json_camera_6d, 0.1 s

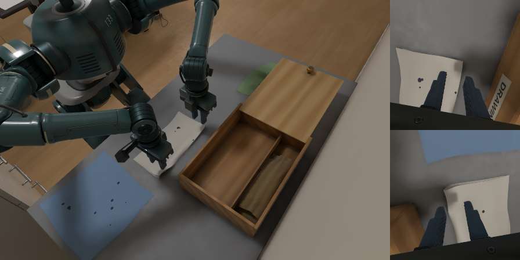R -111 96 778, 6 58 81, -81 -44 38, 30. L 15 -42 868, 7 59 81, 77 49 -42, 28. Base. Camera 739, -6 -59 -80
{"right": {"position": [-0.111, 0.096, 0.778], "rotation": [-0.582, 0.681, -0.445, -0.811, -0.445, 0.380], "gripper": 0.030}, "left": {"position": [0.015, -0.042, 0.868], "rotation": [0.638, -0.645, 0.420, 0.767, 0.486, -0.418], "gripper": 0.028}, "base": [0.000, 0.000, 0.000]}

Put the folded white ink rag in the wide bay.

{"right": {"position": [-0.110, 0.085, 0.776], "rotation": [-0.509, 0.718, -0.476, -0.858, -0.379, 0.346], "gripper": 0.030}, "left": {"position": [0.015, -0.060, 0.864], "rotation": [0.690, -0.610, 0.390, 0.721, 0.530, -0.446], "gripper": 0.028}, "base": [0.000, 0.000, 0.000]}
